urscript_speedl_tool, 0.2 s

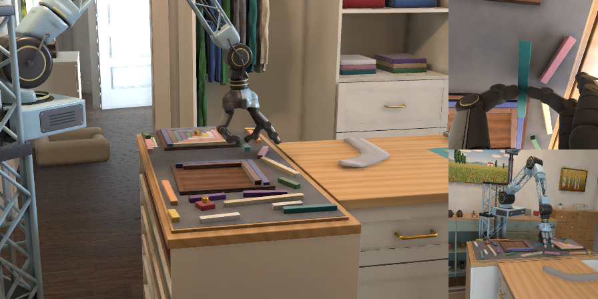R 59 506 1975, 7 100 1, 98 -7 20, 12, tips 0 -20 158, 30 107 170, 0 16 160, -30 107 170. Base. Camera 575, 0 26 97, 100 0 0

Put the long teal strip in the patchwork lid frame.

speedl(in_tool([-0.238, -0.059, -0.016, 0.06, -0.03, 0.02]), a=5)
rq_move(255)
set_thumb([0.000, 0.000, 0.000])
set_index([0.000, 0.000, 0.000])
set_middle([0.000, 0.000, 0.000])
set_ring([0.000, 0.000, 0.000])
set_base([0.000, 0.000, 0.00])
